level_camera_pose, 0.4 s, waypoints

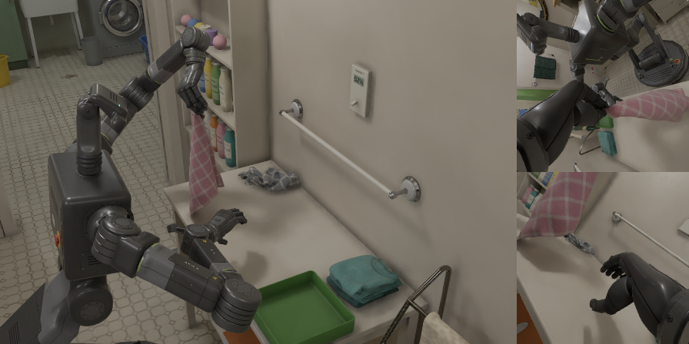R -115 1009 1366, 28 82 50, 40 -57 72, 61, tips 15 9 124, 21 84 125, 4 84 125, -13 85 122, -28 86 109. L -204 683 1570, 40 89 -19, 59 -9 80, 0, tips 12 -51 122, 23 -52 126, 4 -54 127, -13 -47 122, -28 -49 109. Base. Camera 1841, -1 50 86, 100 2 0
R471752591528582550540443572061t500500500i500500500m500500500r500500500l500500500 L449671642540589481559491580000t500500500i500500500m500500500r500500500l500500500 B500500500

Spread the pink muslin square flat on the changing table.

Rt499500500i500501500m500499500 L451673639539590479565488575000t507477487i496520491m501512494
